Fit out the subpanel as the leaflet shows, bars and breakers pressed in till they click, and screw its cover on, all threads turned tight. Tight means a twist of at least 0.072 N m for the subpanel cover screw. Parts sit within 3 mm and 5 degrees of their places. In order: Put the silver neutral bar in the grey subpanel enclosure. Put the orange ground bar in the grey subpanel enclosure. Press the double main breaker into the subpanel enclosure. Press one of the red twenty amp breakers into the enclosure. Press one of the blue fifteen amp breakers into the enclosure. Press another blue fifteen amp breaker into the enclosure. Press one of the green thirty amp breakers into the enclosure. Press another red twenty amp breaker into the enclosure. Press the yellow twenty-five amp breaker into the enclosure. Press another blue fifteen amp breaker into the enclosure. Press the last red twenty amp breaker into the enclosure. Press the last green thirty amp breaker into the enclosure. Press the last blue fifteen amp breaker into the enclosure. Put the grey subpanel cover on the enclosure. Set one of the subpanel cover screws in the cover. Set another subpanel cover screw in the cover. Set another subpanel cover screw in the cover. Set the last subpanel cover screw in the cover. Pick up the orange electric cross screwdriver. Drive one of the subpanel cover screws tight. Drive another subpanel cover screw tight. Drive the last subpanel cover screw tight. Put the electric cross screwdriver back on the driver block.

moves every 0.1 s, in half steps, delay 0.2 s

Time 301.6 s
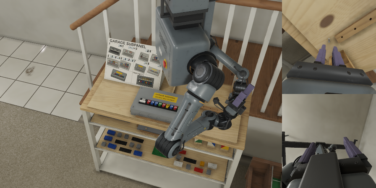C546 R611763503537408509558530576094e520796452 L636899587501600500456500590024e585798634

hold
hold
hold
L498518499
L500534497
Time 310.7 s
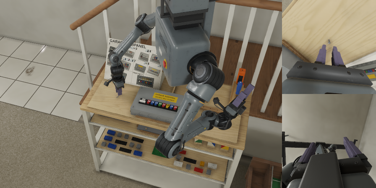C546 R611763503537408509558530576094e520796452 L448900632499600500456499590022e495783667

hold
B497500500
B491499500
B483498500
L497500498 B476497500
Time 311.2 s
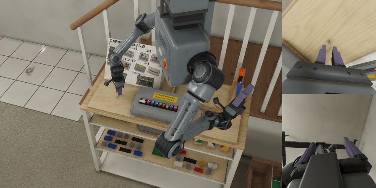C546 R610763502537408509558530576094e519796451 L447900632500600501456499590022e493783667

B469496500
B463495500
B457494500
B452493500
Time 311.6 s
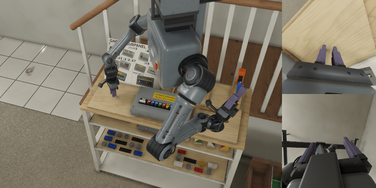C546 R598763498537408509558530576094e506796447 L435900627500600500456499590022e481783662

B447493500
B443493500
B439492500
B436492500
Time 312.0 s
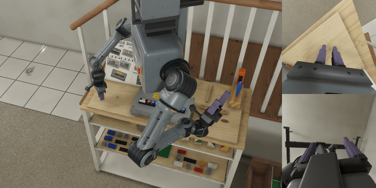C546 R579763491537408509558530576094e491796441 L416900620500600500456499590022e465783657

B433491500
B432491500
B430491500
B430491500
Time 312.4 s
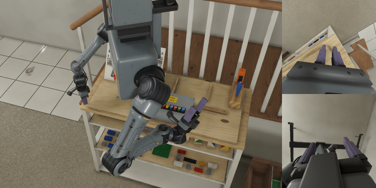C546 R547763479537408509558530576094e456796429 L385900609499600500456499590022e431783644

B431491500
B432491500
B433491499
B436492499
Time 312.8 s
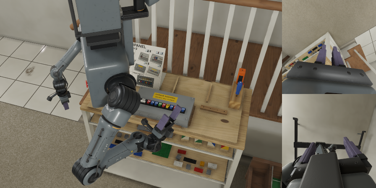C546 R518763469537408509558530576094e427796418 L355900598500600500456499590022e401783634

B439492500
B443492501
B448493500
B453494500
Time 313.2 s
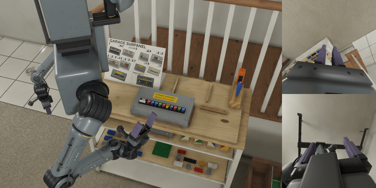C546 R492763459537408509558530576094e401796409 L329900589499600500456499590022e375783624

B459495500
B465495500
B471496500
B477497500
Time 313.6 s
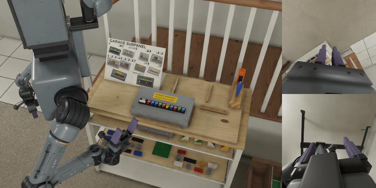C546 R474763453537408509558530576094e383796402 L311900582500600500456499590022e358783618

B484498500
B492499500
hold
hold
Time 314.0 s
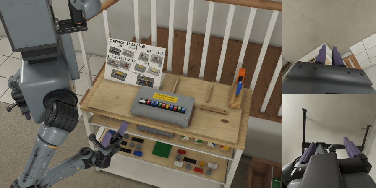C546 R467763450538408509558531576094e377796400 L304900580500600500456499590022e351783616

hold
hold
L517500507500512500503
L538500515500524500500
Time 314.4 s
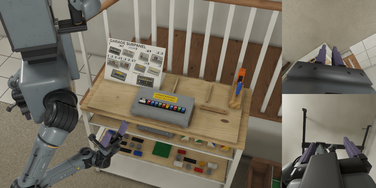C546 R467763451537408509558530576094e376796400 L305900580500600500456499590022e351783615

L562500524500538500500
L578500528500552500500
L589500533500558500500
L592500533500558500500e555476541
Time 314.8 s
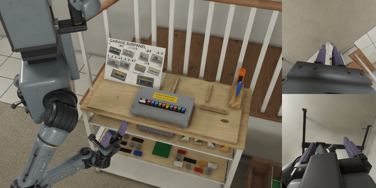C546 R467763451537408509558530576094e376796400 L315900583500600501477499597025e355781620

L592500533500560500500
L592502533500560500500
L591502534500558500500
L592500533500558500500
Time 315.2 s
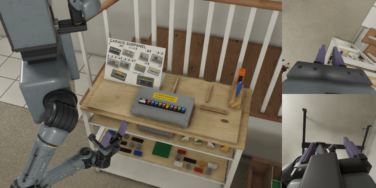C546 R467763451537408509558530576094e376796400 L337900592500600501528499596025e369773631

L593500531500560500500
L590500532500560500500
L590500532500560500500e532472517
L592500533500558500500
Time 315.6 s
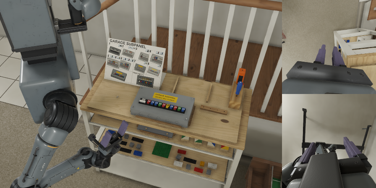C546 R467763451537408509558530576094e376796400 L355900598501600501563499577025e374768636

L594500534500558500500
L594500534500560500500
L596500533500560500500
L598500535500558500500
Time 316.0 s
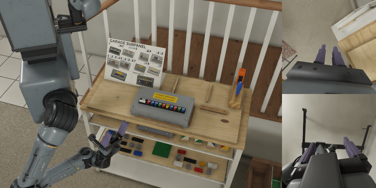C546 R467763451537408509558530576094e376796400 L378900607501600501593499536025e381761639

L597500536500558500500
L598500535502558501500
L599500533502558501500e540502502
L599500533500560500500e544504499
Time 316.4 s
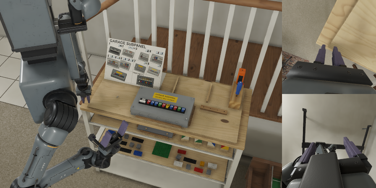C546 R467763451537408509558530576094e376796400 L397900614501600500600499497025e385759640

L598500535500560500500e544508497
L595500535499558502500e548508494
L598500535499558502500
L598498535502558501500
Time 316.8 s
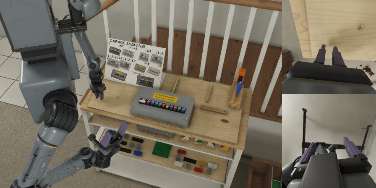C546 R467763451537408509558530576094e376796400 L422900622501600500585499448025e397760640

L595500532502558501500
L589500530500552500500
L567500523500540500500
L541500514500526500500
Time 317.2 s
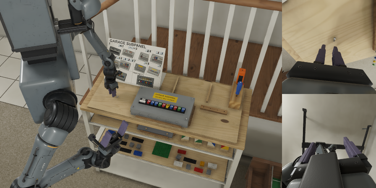C546 R467763451537408509558530576094e376796400 L443900630500600500555500417025e409763637

L520500507500512500500
hold
hold
hold
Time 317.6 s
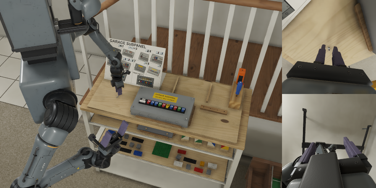C546 R467763451537408509558530576094e376796400 L448900632500600500545500411025e413764636

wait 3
L500508500500494500500
L499518502500484500500
L498526499500476500500
L500528500500472500500
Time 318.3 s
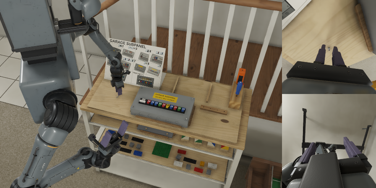C546 R467763451537408509558530576094e376796400 L448901632500600500548500412025e413765635

L500524500500476500500
L500518500500482500500
L499512502500490500500
L500506500
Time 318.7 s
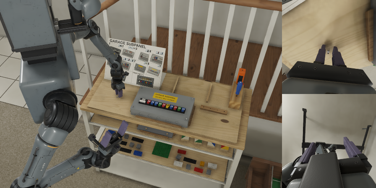C546 R467763451537408509558530576094e376796400 L448907632500600500564500423025e414770633

L500504500
hold
L500500500
hold
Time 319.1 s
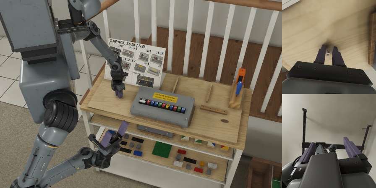C546 R467763451537408509558530576094e376796400 L448908632500600500566500424025e414771632

hold
hold
L500500500500500500492
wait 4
L500500500500500500493
hold
L500500500500500500496
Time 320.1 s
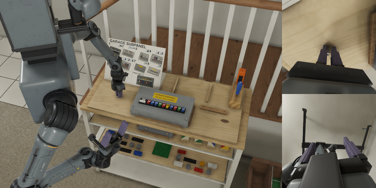C546 R467763451537408509558530576094e376796400 L448908632500600500566500425011e415771632

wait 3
L500500500500500500497
hold
hold
L500476500501500498500e498478513
L503450500502500497500
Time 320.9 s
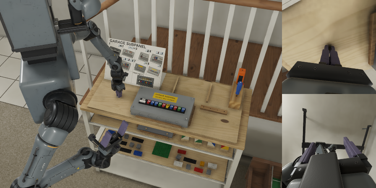C546 R467763451537408509558530576094e376796400 L448908632500600500566500425008e415771632

L510424502505502493500
L518410498509502487500
L531418497516504477500
L544438497520506468500
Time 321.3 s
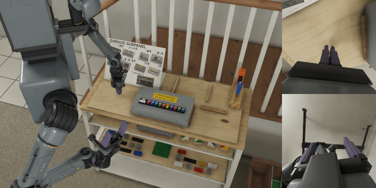C546 R467763451537408509558530576094e376796400 L449898632503600502565500424008e411762637

L555464495525508461500
L559484495528510456500
L562492492529510455500
L559494493531508453500
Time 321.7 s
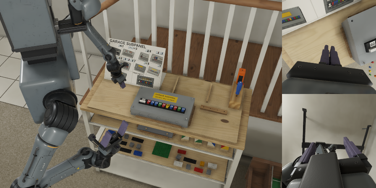C546 R467763451537408509558530576094e376796400 L460883632530594519560497420008e401756641

L559492493529508452500
L556492493531508453500
L556490493532508451500
L556492490532510451500
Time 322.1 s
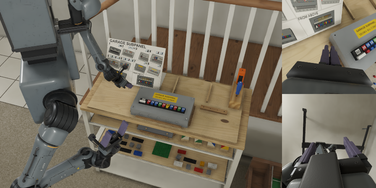C546 R467763451537408509558530576094e376796400 L473881630560572535554495416008e405767637

L555496487531510453500e528604425
L552500488528508456500e512608413
L537506489524506466500e504592417
L523510492516504477500e503568429
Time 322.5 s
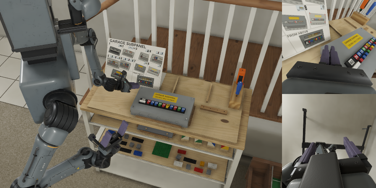C546 R467763451537408508558530576094e376796400 L486880629582538543547498412008e411787622

L511508495508502489500
L504502498503502495500
hold
hold
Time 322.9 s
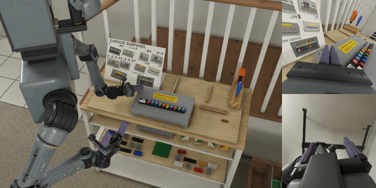C546 R467763450537408509558530576094e376796400 L490881627587521544545500410008e412796612

hold
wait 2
L498504523
L498510545
L498514545
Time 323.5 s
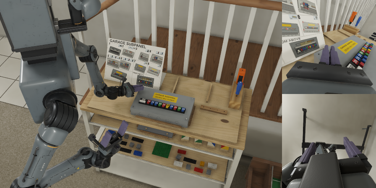C546 R467763450537408509558530576094e376796400 L490882628588521543544500410008e412797612

L498518528
L499514512
L499504504
hold
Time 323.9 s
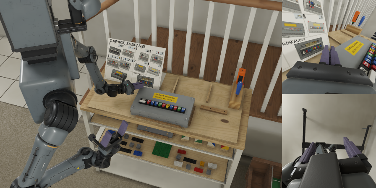C546 R467763451537408509558530576094e376796400 L489885636588521543544500410008e410799610

hold
hold
L500502500
L502504501
L501506498
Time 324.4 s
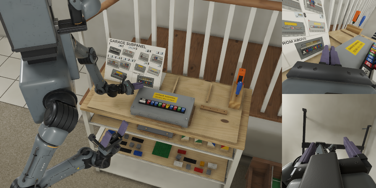C546 R467763451537408509558530576094e376796400 L489885636588521543544500410008e410799610

hold
L500504500
L500506500
hold
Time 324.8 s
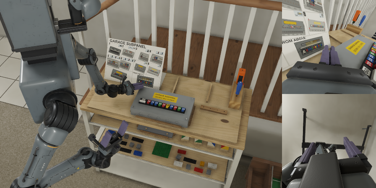C546 R467763451537408509558530576094e376796400 L490886636588521543544500410008e410800609

hold
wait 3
L500504500
L500508500
hold
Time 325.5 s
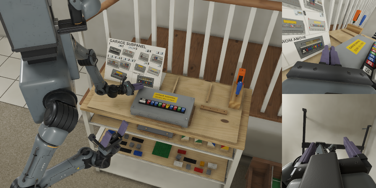C546 R467763451537408509558530576094e376796400 L490887636588521543544500410008e410800608

hold
hold
L501502498500500500512
hold
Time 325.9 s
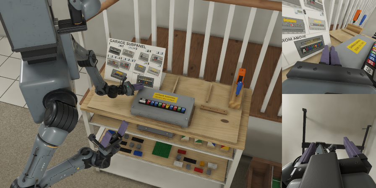C546 R467763451537408509558530576094e376796400 L489887636588521543544500410008e410801607

hold
hold
hold
hold
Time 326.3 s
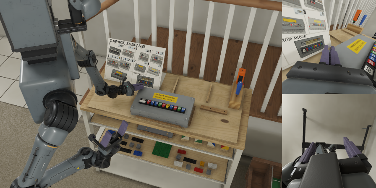C546 R467763451537408509558530576094e376796400 L490888636588521543544500410012e410801606

L499490502
L500476500
L500466503
L500466503
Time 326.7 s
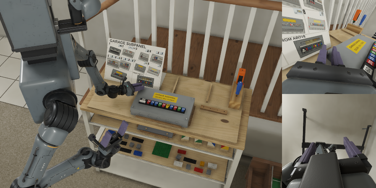C546 R467763450537408509558530576094e376796400 L490886636588521543544500410020e410799610

L500476500
hold
hold
hold
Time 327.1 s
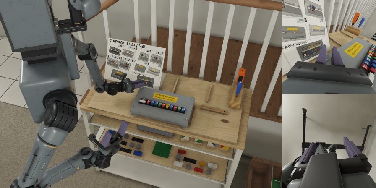C546 R467763451537408509558530576094e376796400 L490880636588521544544500410020e410795615

B501501498
B503505492
B505510483
B508515474
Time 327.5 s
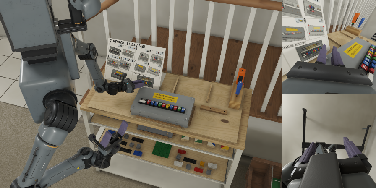C546 R467763450537408508558531575094e376796400 L490880636588521543544500410020e411795615

B511520466
L502498501 B514524458
B516528451
B519532444
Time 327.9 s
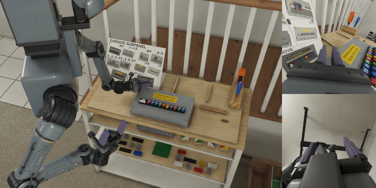C546 R465763453538408505566531569094e369795412 L508880635592521533534500406020e426795622

B521536438
B523539433
B524541429
B526542425
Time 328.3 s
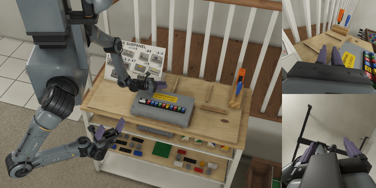C546 R461763457538408497578531555094e359795436 L538880628597521516516500401020e456795631

B527544422
B527545421
B527545420
L498500499499500502500 B528545420
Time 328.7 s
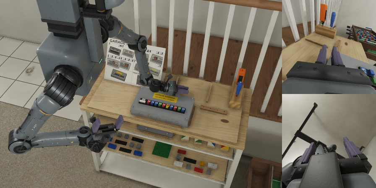C546 R458763464537408488588531535094e354795467 L573880611598521492492500400020e494795634

B527544422
B526543424
L498502499 B525541427
B524539431
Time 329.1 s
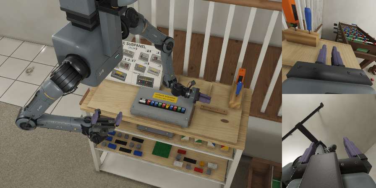C546 R457763471533408480594531513094e356795499 L604880586593521469468500405020e533794628

B522536437
B519533442
B516530448
B514526455
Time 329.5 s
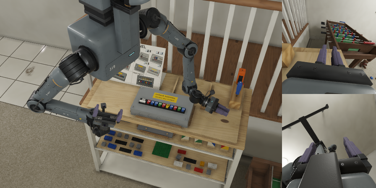C546 R457763476529408474595531496094e362795519 L622880563586521453452500412020e556794618

B512521464
B509516472
B506512480
B504507488
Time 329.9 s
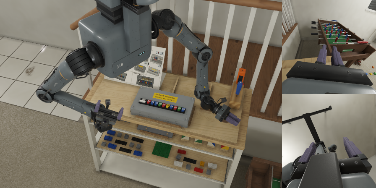C546 R458763480525408471594530483094e371796538 L633880544578521441440500420020e579794605

hold
hold
hold
hold
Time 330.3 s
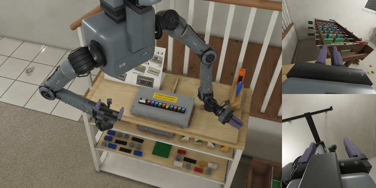C546 R458763480524408470593530481094e372796541 L635880540577521440438500421020e581794603

hold
hold
L500474503500500500540
L501444506500498503540
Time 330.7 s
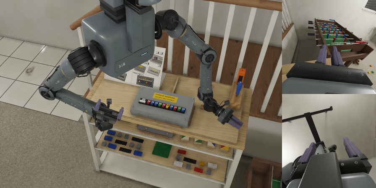C546 R458763480524408470593530481094e372796541 L635880541577521440438500421020e581794603

L506412509500498503540
L503392510499498504540
L504380512498498506540e545408571
L506382519499496509527e534402577
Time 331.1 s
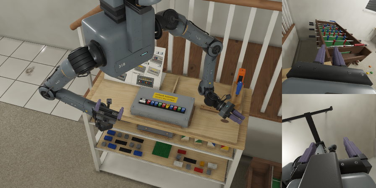C546 R458763480524408470593530481094e372796541 L635866542577523441440499420034e589785609

L513406541499492519500
L517432563500486532500
L521466585500480542500
L523492597500476549500
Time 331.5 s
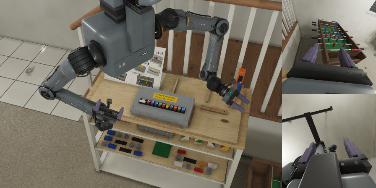C546 R458763480524408470593531481094e372795541 L637842551577535447447490416068e597757631

L522504601499474553500
L521508603499474553500
L518510603499472550500
L516508599499468550500
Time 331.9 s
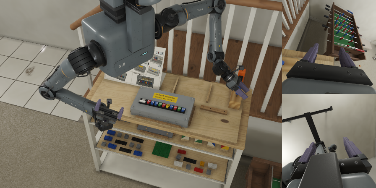C546 R458763480524408470593530481094e372795541 L642841573567563460471473408068e590737648

L514506591498464548500
L515506584497458542500
L513506575495456538500
L512506570495454535500e490500510
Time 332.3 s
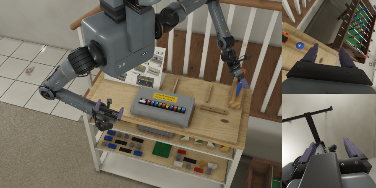C546 R458763480524408470593530481094e372796541 L645843594551582475508466406068e584728656

L512504567495452535500
L511504564495452535500
L510504566496452534500
L510502563496452534500
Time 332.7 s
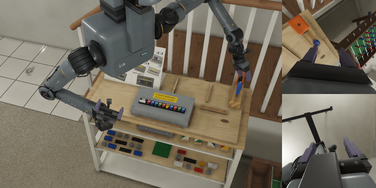C546 R458763480524408470593530481094e372796541 L647843607536592484545468416068e583728657

L510502563496454534500
L510502563496454534500
L510506563496454534500
L509510557495456531500
